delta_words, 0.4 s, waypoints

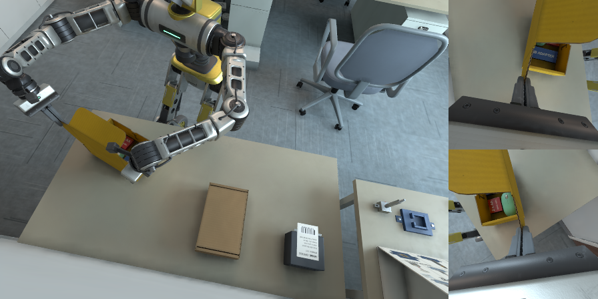R -517 725 471, 34 91 -24, -53 -2 -85, 2. L -227 727 302, -38 91 19, 50 2 87, 2. Base. Camera 916, 8 88 47, 100 -9 0

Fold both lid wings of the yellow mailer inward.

R right 6 down 1 away 8 tipnear 1 cw 7 close 2 L right 4 away 8 ccw 7 close 2 B500500500
